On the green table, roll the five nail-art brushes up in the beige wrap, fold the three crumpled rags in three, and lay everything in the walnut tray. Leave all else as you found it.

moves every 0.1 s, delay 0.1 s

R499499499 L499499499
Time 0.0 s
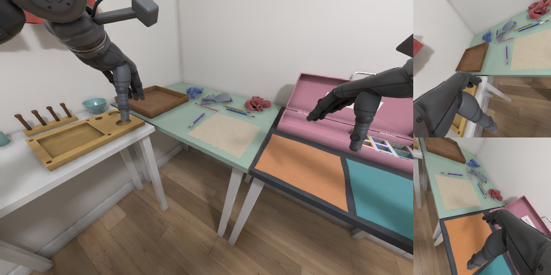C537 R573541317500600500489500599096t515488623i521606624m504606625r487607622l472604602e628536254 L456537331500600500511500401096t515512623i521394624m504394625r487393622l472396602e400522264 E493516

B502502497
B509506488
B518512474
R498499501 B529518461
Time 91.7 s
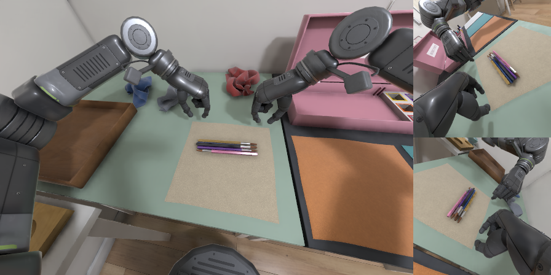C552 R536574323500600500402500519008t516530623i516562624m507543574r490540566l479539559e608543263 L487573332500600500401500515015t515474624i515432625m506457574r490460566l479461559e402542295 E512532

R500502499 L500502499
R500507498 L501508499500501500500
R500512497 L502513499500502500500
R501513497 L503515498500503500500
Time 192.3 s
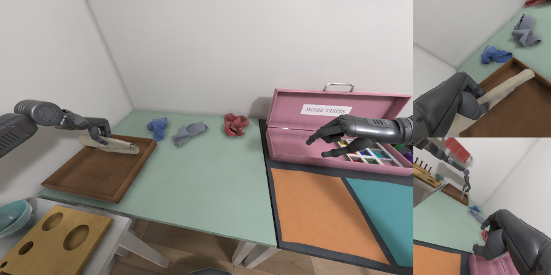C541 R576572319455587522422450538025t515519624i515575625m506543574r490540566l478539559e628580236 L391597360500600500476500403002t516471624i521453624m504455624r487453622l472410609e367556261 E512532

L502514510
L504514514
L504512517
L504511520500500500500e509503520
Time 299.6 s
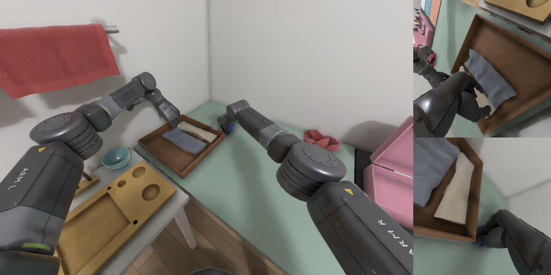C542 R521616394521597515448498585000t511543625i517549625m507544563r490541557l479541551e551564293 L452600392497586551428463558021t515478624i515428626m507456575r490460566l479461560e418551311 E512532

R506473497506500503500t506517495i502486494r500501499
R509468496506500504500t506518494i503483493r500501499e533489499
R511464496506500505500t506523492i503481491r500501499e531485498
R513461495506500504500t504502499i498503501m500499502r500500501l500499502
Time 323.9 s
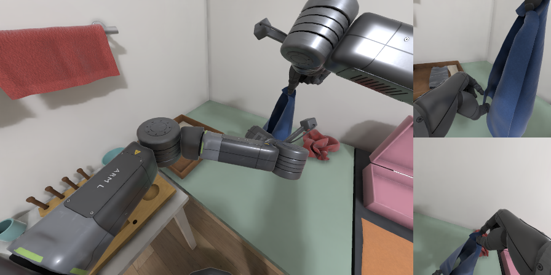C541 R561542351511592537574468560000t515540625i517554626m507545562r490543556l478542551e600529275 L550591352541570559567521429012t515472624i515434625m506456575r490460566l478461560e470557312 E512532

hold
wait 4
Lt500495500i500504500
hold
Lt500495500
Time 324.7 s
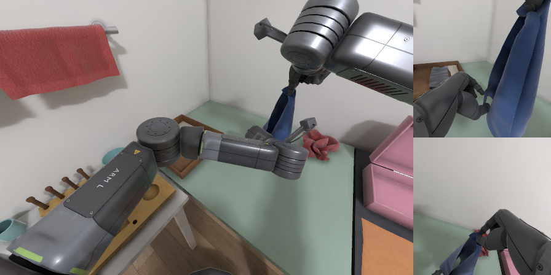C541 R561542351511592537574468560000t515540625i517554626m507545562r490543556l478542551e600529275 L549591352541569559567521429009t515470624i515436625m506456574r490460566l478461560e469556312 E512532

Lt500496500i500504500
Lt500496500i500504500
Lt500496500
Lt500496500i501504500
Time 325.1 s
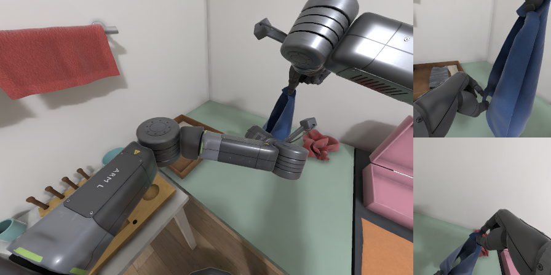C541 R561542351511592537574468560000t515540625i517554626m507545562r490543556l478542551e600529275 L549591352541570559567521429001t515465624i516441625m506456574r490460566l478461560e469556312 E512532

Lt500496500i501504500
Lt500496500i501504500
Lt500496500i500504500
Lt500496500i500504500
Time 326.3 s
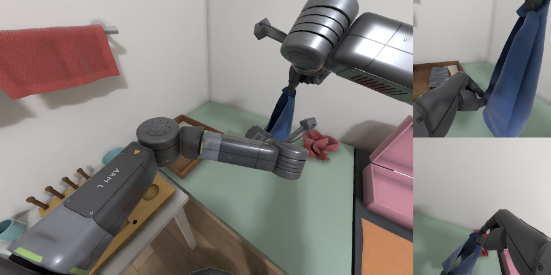C541 R561542351511592537574468560000t515540625i517554626m507545562r490543556l478542551e600529275 L549591352541570559567521429000t515461626i516446626m506456572r490460564l479461558e469556312 E512532

Li505527488m500500497r500500497
Lm500500497r500500497l500500498
Lm500500497r500500497l500500498
Lm500500497l500500498
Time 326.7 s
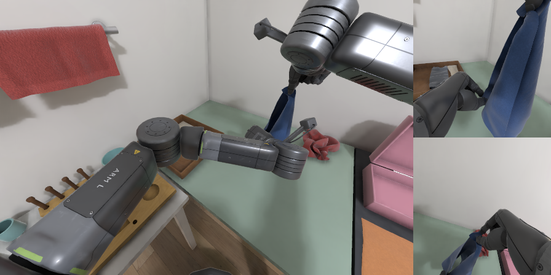C541 R561542351511592537574468560000t515540625i517554626m507545562r490543556l478542551e600529275 L549591352541570559567521429000t515460626i516446626m506456568r490460560l479461554e469556312 E512532

Lm500500497r500499498l500499498
Lm500500497r500499498
Ll500499499
Lm500499498r499499499l500499499
R500498500500498499500 L497497501501501501500
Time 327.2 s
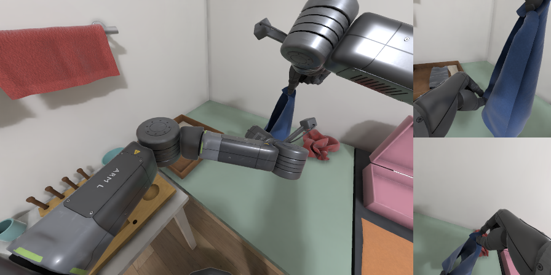C541 R561542351511592537574468560000t515540625i517554626m507545562r490543556l478542551e600529275 L549591352541570559567521429000t515460626i516446626m507456564r491459557l479459552e469556312 E512532

R501498500500496499500 L496496502501503502500r499499499l500499499e493504502
R502498500501494498500 L494495503500504502500r500498499e490506503
R502498500501493498500 L494496503500505502500e488506503
R502498501501493498500 L493494504500505503500e488500503
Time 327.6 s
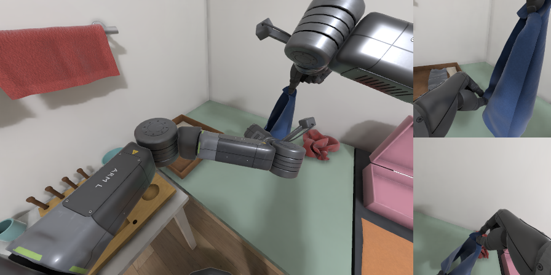C541 R562542352510592538570467563000t515540625i517554626m507545562r490543556l478542551e601529274 L548590352542570558564523427000t515460626i516446626m507455563r490458556l478458551e467558313 E512532

R503498501500492498500 L493494504501506504500
R503498502500491497500 L492493505500506504500
R503498502500490497500 L492492506500507504500
R504497502501489497500 L491491507500508505500
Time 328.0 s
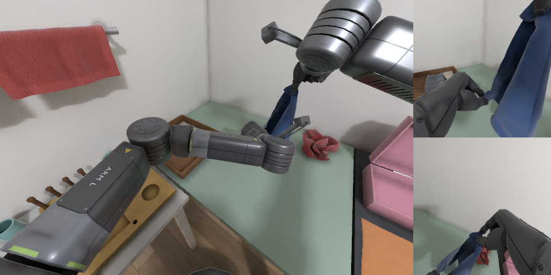C541 R564542353509592539562464570000t515540625i517554626m507545562r490543556l478542551e605531272 L546588354542572555557526422000t515460626i516446626m507455563r490457556l478458551e462557314 E512532

R504497502501488497500 L492490506501508505500
R505497502501488497500 L492490506501508505500
R505498502501488497500 L492489506501509505500
R505498502501487496500 L491489507500509506500
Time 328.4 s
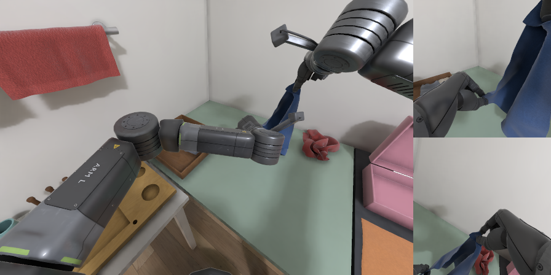C541 R566541354507591541549461578000t515540625i517554626m507545562r490543556l478542551e609533268 L543585357543575551547530417000t515460626i516446626m507455563r490457556l478458551e456554315 E512532

R505498503501486496500 L491489507500510506500t503472489
R505498503501486496500 L491487508501510506500e482487501
R506499503501486496500e512505489 L491487508501510506500e482485500
R507499503501485496500e511505488 L491487508501510507500e484487500
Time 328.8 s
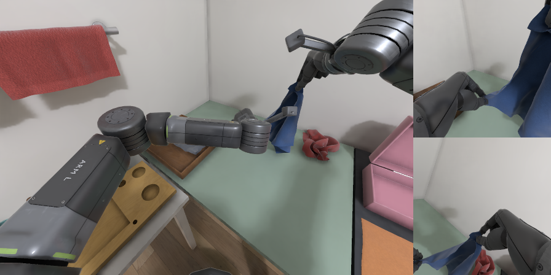C541 R568541356503590543529458586000t515540625i517554626m507545562r490543556l478542551e615536263 L540580360543578545531534411000t515459626i516446626m507455563r490457556l478458551e447548316 E512532

R507499503501485496500 L492486508500511507500
R507499503501485496500 L493485508500511507500
R506500504501484496500 L493485508500511506500
R506501504501484496500 L493486508501511507500
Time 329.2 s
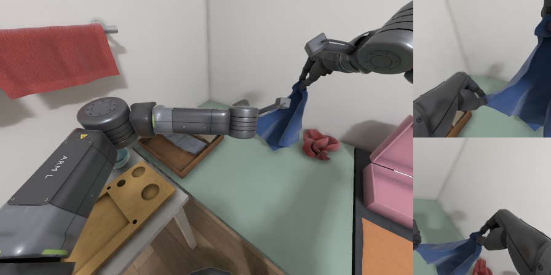C541 R571541357500590544512456589000t514540625i517554626m507545562r490543556l478542551e618537259 L538576363541582540516536408000t514459626i516446626m507455563r490457556l478458551e442544315 E512532

R507501503501484496500 L493486508501511507500
R507501503501484495500 L494485508501511507500
R507502504501484495500 L495485508501511507500
R506502504501484496500 L496485507500511507500e494488497
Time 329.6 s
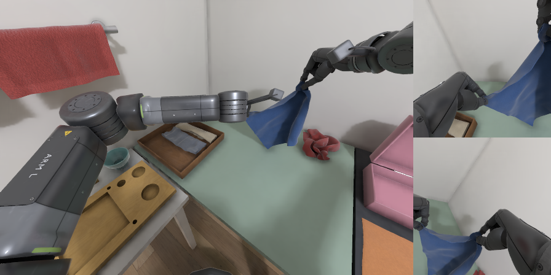C541 R574542359496589545489455589000t514540625i517554626m507545562r490543556l478542551e621540256 L535571366539585535499538408000t514459626i516446626m507455563r490457556l478458551e437540314 E512532

R506503504501484496500 L496485507500511507500e495488497
R507503503502484496500 L497485507501511506500e496488497
R507503503502485495500 L497487507501511506500
R506503504501485495500 L498487507501510506500
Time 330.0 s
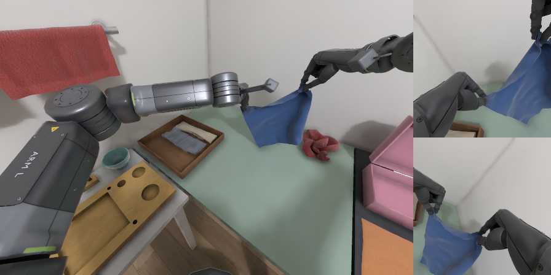C541 R577544361490589545465455582000t514540625i517554626m507545562r490543556l478542551e622544256 L534565370535589529479538410000t514459626i516446626m507455563r490457556l478458551e435535313 E512532

R505503504501485495500 L499486506500510507500
R505504503501485496500 L499487506500510507500
R505504503501486496500 L500487505501510506500
R505505503500486496500 L500488505501509506500
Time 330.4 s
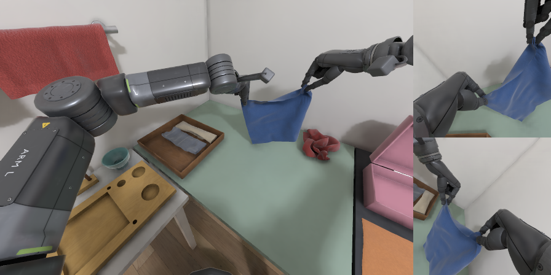C541 R580545362487589544447456573000t514540625i517554626m507545562r490543556l478542551e620547259 L534561372530592524463535414000t514459626i516446626m507455563r490457556l478458551e435532312 E512532

R505504503500487496500e492501511 L501488504501509506500
R505504503501488496500e492501511 L501489505500509506500
R505503502501489496500e492500510 L501489504500508505500
R503504502501489497500 L501490504501508504500
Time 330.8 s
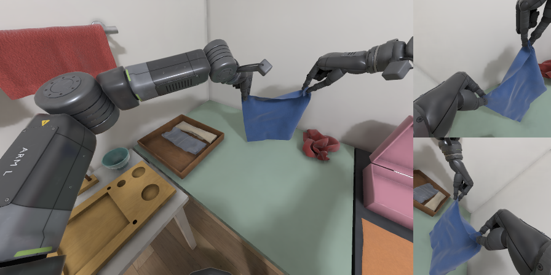C541 R582547364484590542435459564000t514540625i517554626m507545562r490543556l478542551e618547261 L535558374526594522452532419000t513459626i516446626m507455563r490457556l478458551e437531312 E512532

R504504502500489497500 L502491503501507504500
R503504502500490497500 L502492503501507504500
R503503502500491497500 L502492502500506504500
R502502501501492497500 L501492502500506504500
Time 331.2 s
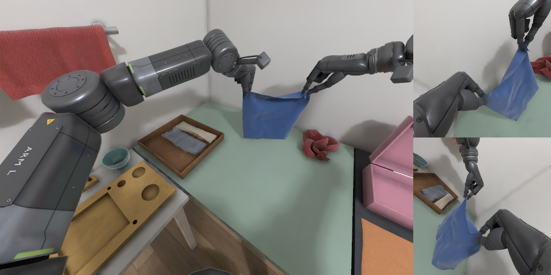C541 R584550365482590539424462552000t514540625i517554626m507545562r490543556l478542551e614548267 L536554376522595520441530425000t513459626i516446626m507455563r490457556l478458551e442530312 E512532

R502501501501493498500 L501493501500505503500
R502501501501494498500 L501493501501504503500
R501501500500494498500 L502494501501504502500
hold
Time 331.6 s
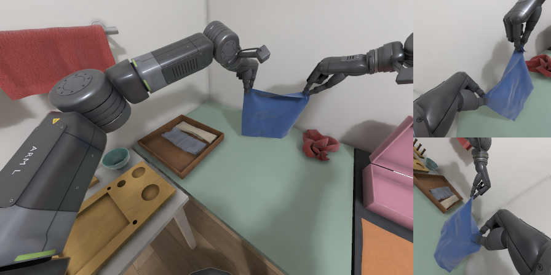C541 R585551366481590539419463545000t514540625i517554626m507545562r490543556l478542551e612547269 L536552377519596519435527429000t513459626i516446626m507455563r490457556l478458551e444530312 E512532

R499499499
hold
L498499498500500500500
hold
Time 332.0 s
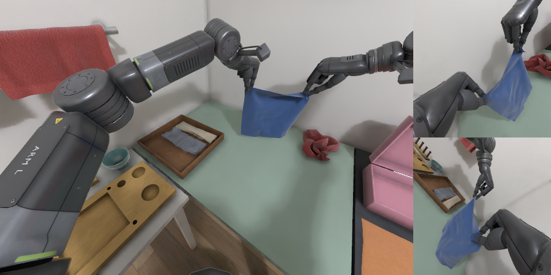C541 R585552366480590538417464542000t514540625i517554626m507545562r490543556l478542551e610547270 L537551377519596519433527431000t513459626i516446626m507455563r490457556l478458551e445530312 E512532

hold
hold
hold
R498499499
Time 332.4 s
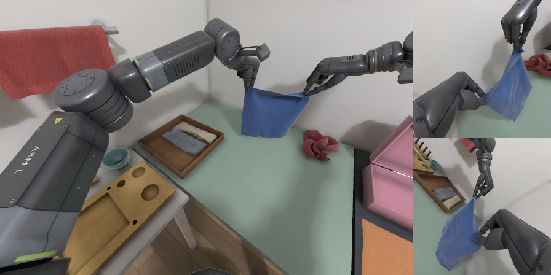C541 R585552366480590538417464542000t514540625i517554626m507545562r490543556l478542551e610547270 L537551377518596519433526431000t513459626i516446626m507455563r490457556l478458551e445530312 E512532

hold
hold
hold
hold
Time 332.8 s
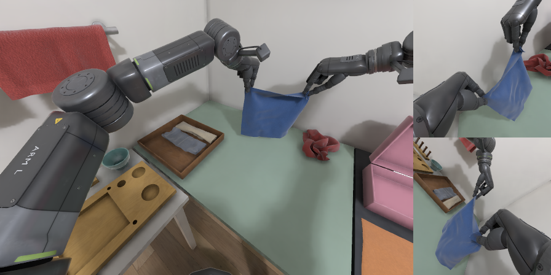C541 R585552366480590538417464542000t514540625i517554626m507545562r490543556l478542551e610547270 L537551377518596519433526431000t513459626i516446626m507455563r490457556l478458551e445530312 E512532

hold
hold
hold
hold
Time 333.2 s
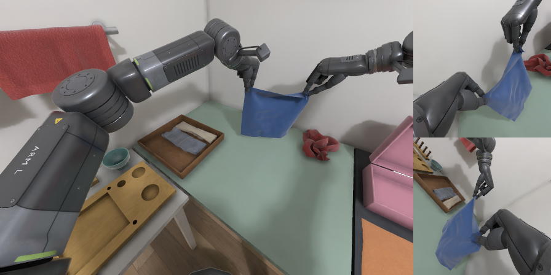C541 R585552366480590538417464542000t514540625i517554626m507545562r490543556l478542551e610547270 L537551377518596519433526431000t513459626i516446626m507455563r490457556l478458551e445530312 E512532

hold
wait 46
L498499499
R498503499500498499500 L498503499499501501500
R497508499499497498500 L497509498499502502500
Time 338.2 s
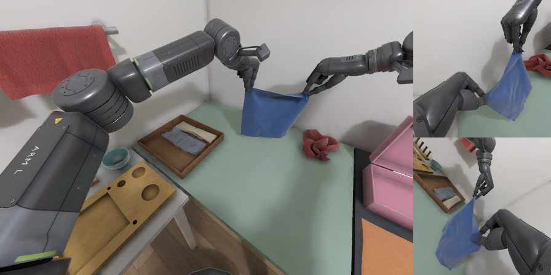C541 R585552366480590538416464542000t514540625i517554626m507545562r490543556l478542551e610547271 L537552377518597519433526431000t513459626i516445626m507455563r490457556l478458551e445530312 E512532

R494515498498496497500 L495516496499502503500
R492518496498496497500 L492519495499502503500
R489521493499495498500 L489521492499502502500e488505502
R488521490499496498500 L487521489499503502500e483506501
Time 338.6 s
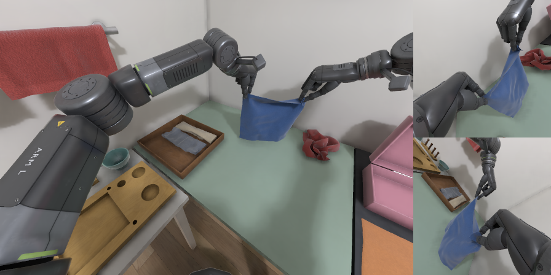C541 R583558365481592535413468538000t514540625i517554626m507545562r490543556l478542551e610549271 L535558376515597517430523432000t513459626i516445626m507455563r490457556l478458551e444532313 E512532

R486521486499496498500 L485521485499503503500
R485520483498496497500e510510490 L486520482
R487521479498495497500 L487522478499502503500
R489522476498495497500 L489523475499503503500
